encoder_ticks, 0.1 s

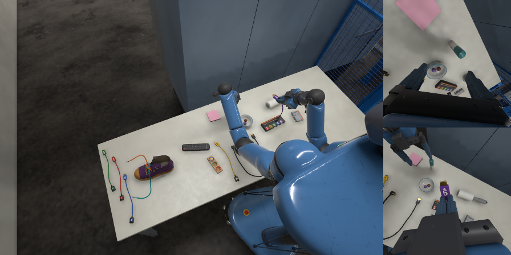R joints -23 18 132 0 -111 -27, 520 -30 276, 58 25 -78, 67 -69 28, 6. L joints 5 33 83 25 -111 -131, 627 177 142, 9 -39 -92, 69 -64 34, 94. Torso joints 712. Base. Camera -82 548 1250, 48 -7 -87, -20 -98 -4
1788,2254,3551,2050,781,1746,6,2107,2421,2995,2332,788,562,94,712,0,0,2048

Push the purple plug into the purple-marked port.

1786,2255,3550,2048,781,1746,0,2109,2421,2995,2332,788,561,94,712,-16,28,1976
